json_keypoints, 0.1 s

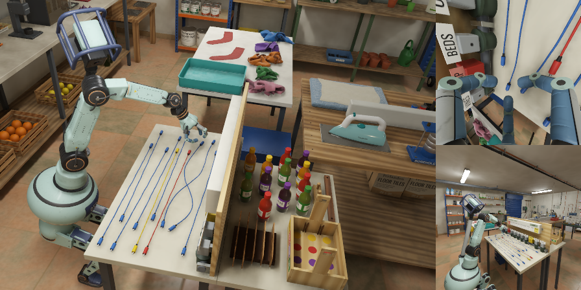R 540 245 91, 59 9 -80, -76 41 -51, 37, tips 0 -28 134, 22 13 133, -22 13 133. Base. Camera 792 -1214 1165, -9 79 -60, 98 17 8
{"arm": {"points": [469.1, 234.8, 187.2, 561.2, 233.8, 105.2, 518.1, 257.0, 76.2], "thumb": [0.0, -28.3, 133.6], "index": [21.7, 12.9, 132.9], "middle": [-22.4, 12.8, 133.0]}, "base": [0.0, 0.0, 0.000]}

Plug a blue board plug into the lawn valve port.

{"arm": {"points": [471.4, 233.7, 185.8, 554.9, 235.7, 96.4, 521.9, 264.3, 78.7], "thumb": [0.0, -23.3, 132.6], "index": [18.5, 10.2, 132.9], "middle": [-17.4, 9.8, 133.0]}, "base": [-0.1, 0.3, 0.000]}
